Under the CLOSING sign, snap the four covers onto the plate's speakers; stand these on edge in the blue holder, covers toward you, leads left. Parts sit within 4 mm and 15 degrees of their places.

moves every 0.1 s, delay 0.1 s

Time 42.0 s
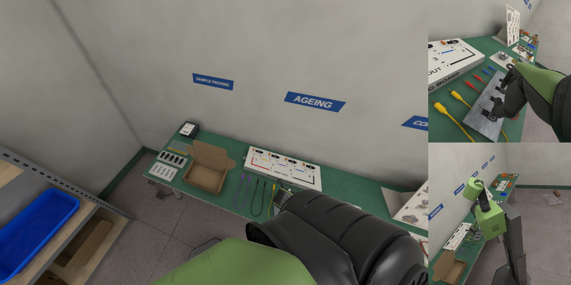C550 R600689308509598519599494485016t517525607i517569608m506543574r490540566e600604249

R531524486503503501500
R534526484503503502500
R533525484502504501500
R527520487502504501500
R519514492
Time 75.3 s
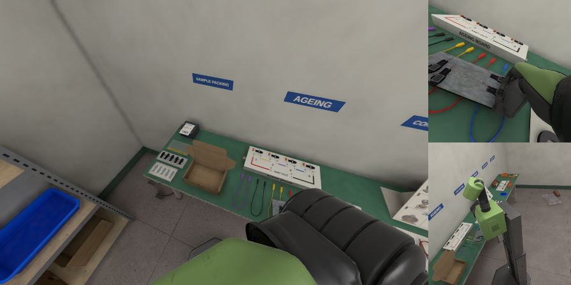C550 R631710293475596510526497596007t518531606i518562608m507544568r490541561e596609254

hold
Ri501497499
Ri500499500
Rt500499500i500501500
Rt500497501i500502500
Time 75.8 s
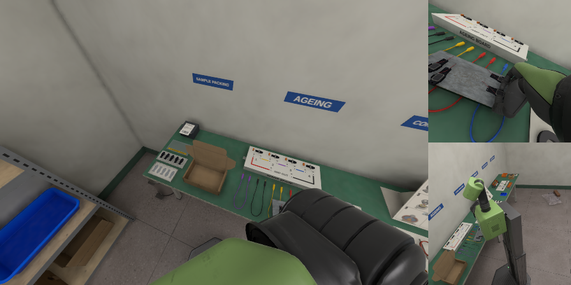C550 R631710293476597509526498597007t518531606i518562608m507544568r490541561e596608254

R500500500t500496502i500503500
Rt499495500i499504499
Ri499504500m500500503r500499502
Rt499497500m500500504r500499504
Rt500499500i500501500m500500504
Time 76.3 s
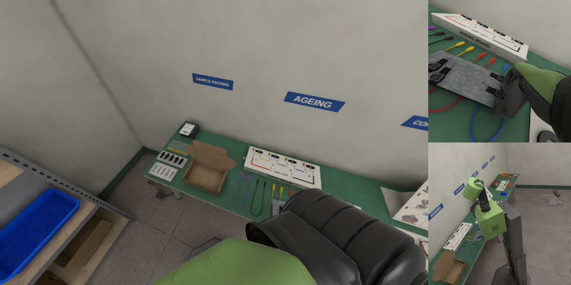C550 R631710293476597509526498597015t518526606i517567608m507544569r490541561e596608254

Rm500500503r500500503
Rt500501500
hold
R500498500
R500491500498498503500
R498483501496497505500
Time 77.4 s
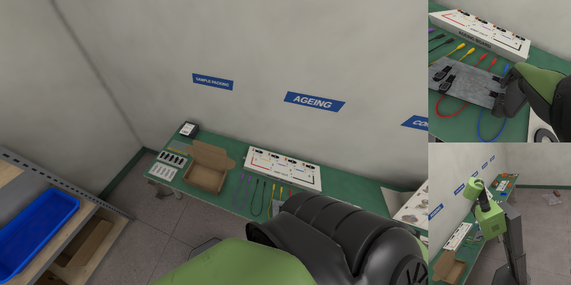C550 R627705293470595497532513594016t518525607i517568608m507544574r490540566e606595248

R486500501492516495500
R486499501493516494500
R486499501495516493500
R486499500496515493500
R486499500498515494500
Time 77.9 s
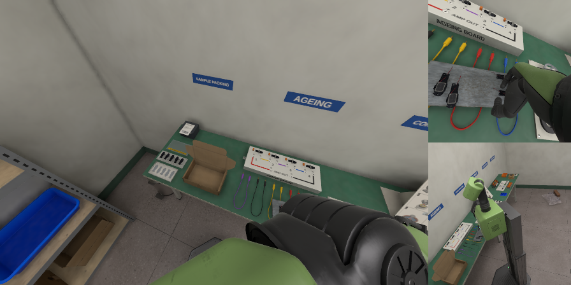C550 R620704294478597490559522578016t518525607i517568608m507544574r490540566e610588247

R486500500498515494500
R486500500499514494500
R486500500499514494500
R486500500499513495500
R486500500499513495500
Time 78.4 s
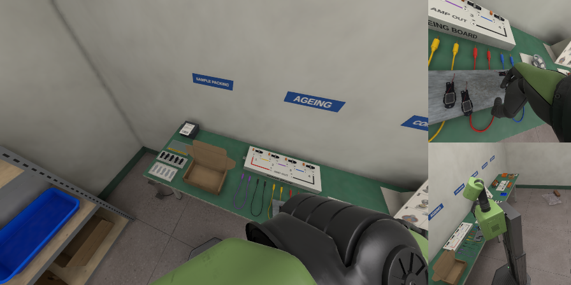C550 R613704294486599492580516558016t518525607i517568608m507544574r490540566e608591244

R486500500499513495500
R486501501499513495500
R486501501499513495500
R485500501499513495500
R486500501498513495500
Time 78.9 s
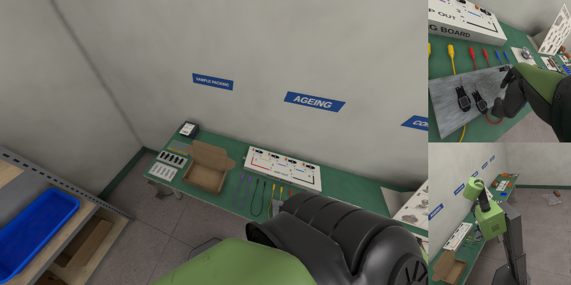C550 R606705294494600493593508536016t518525607i517568608m507544574r490540566e603599242

R486501501498513495500
R486501501498513496500
R487500501498513496500
R488500500498512496500
R491500500498509497500
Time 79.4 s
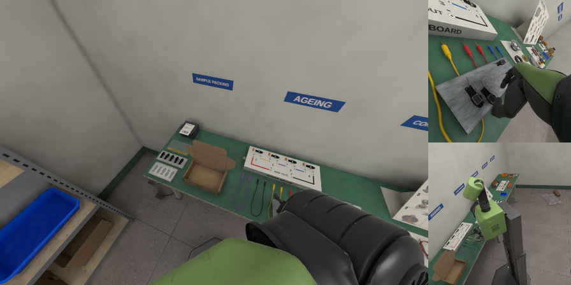C550 R599705295500600491599501512016t518525607i517568608m507544574r490540566e595609243

R494500500498505498500
R497500500499503499500
R499501500
hold
hold
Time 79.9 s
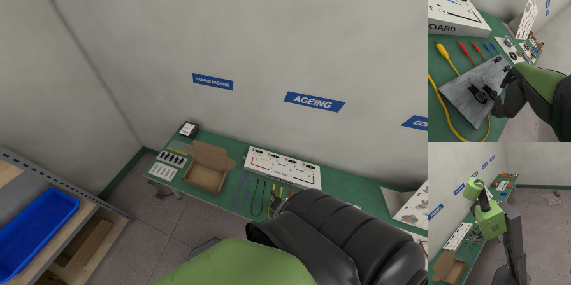C550 R596705295503599488600497502016t518525607i517568608m507544574r490540566e591612245

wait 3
R500501500501502500500
R500503500502505499500
R500505500503506499500
R500505500503507499500
R500505500503507499500
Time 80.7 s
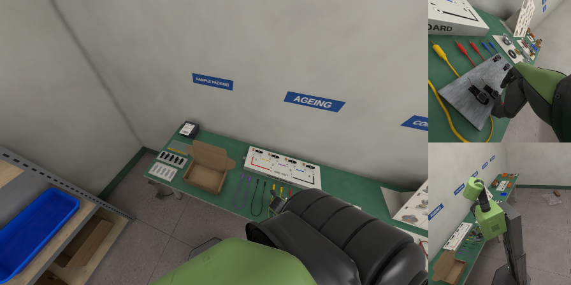C550 R596706295503600491600497496016t518525607i517568608m507544574r490540566e590614245

R500505499503506500500
R500507500
R500508500500501501500
R500505500
hold
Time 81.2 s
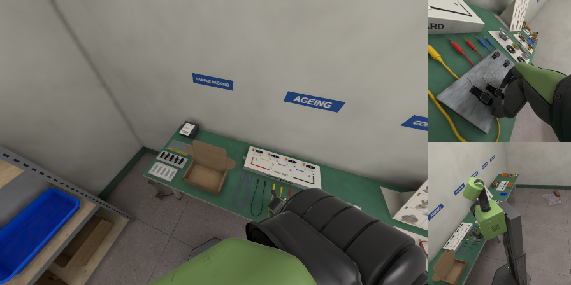C550 R596710295502600494599497487016t518525607i517568608m507544574r490540566e587616246

hold
Rt500504500i500496500
Rt500509500i500495500
Rt500504500i501495500
Ri501495500
Rt500497499i500499499
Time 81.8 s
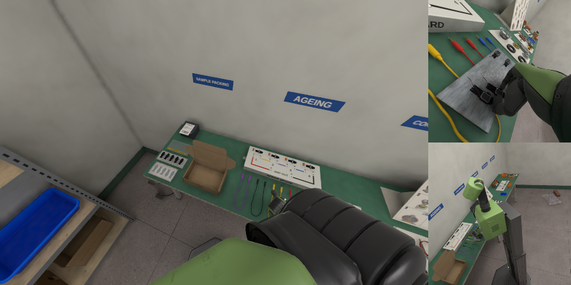C550 R596710295502600494599497488008t517530607i518563608m507544574r490540566e587616246

Rt500499499i500499499m500500498r500500498
Rm500500497r500500497
R499500500t500502500i500498500m500500497r500500497
Rm500500497r500500497
Rr500501498
Rm500500498
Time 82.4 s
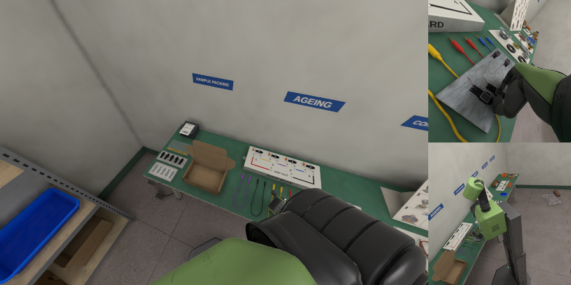C550 R596710295502600494599498488009t517530606i518563608m507544570r490541562e587616246

hold
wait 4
R500497500500500499500r500500499
R501494500
R501493500501498500500
R501494499501496501500
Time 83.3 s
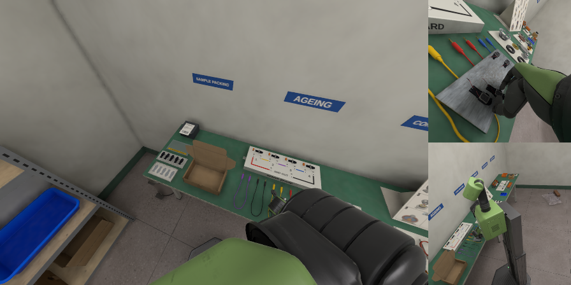C550 R596709295502600494599497488009t517530607i518563608m507544568r490541560e588615246

R501494500501494502500t500502499i500497499
R500495501501493502500t500503500i500497500m499500506r500499506
R501497501501494502500t500501500i500499500
R501498501501494502500t500502500i500499500m500500502r500500502
R502499501501493502500t500499500m500500501r500500501
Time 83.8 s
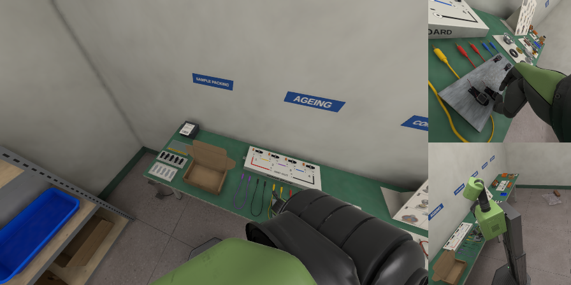C550 R596706295500600496600500498004t517533606i518560607m506543573r490540565e592611244

R501500501501494502500t500501500i500498500m500500499r500500499
R501500500500497501500t500502501i500499501m500500502r500500501
Rt500502500i500499500m500500501
Rt500501500i500502500
R499500500500501500500t500491501i499510500
